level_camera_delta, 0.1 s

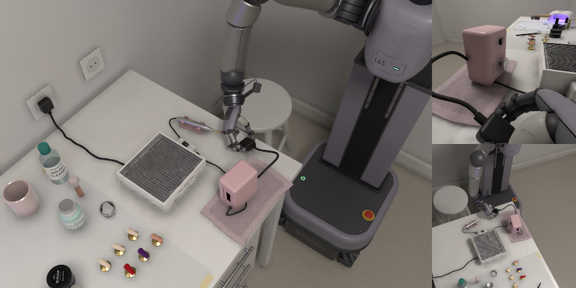R 83 995 747, 58 70 -42, -68 13 -72, 31, tips 13 16 104, 20 60 105, 5 60 106, -9 36 47. Camera 1029, 0 80 60, 100 1 0

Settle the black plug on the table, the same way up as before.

R497496499519507506486t501521494i499489497m500489496r500500500
